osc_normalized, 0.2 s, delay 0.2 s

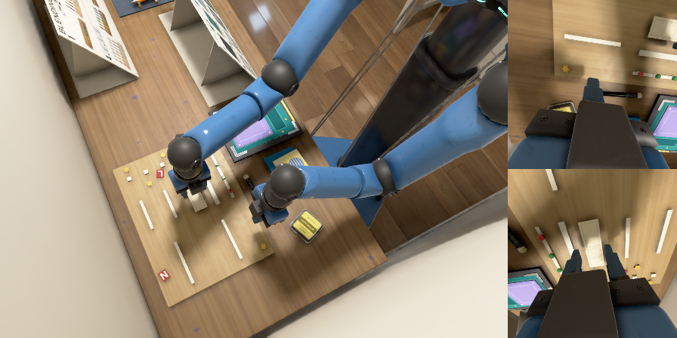R 622 -26 51, 0 0 -100, 100 1 0, 45. L 503 131 76, 21 -1 -98, -4 -100 0, 0. Base. Camera 686 328 1022, -23 -32 -92, -89 45 6

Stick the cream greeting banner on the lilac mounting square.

[0.002, 0.000, -0.036, 0.000, 0.000, 0.000, 0.04, 0.000, 0.000, 0.000, 0.000, 0.000, 0.000, 0.99, 0.000, 0.000, 0.000]
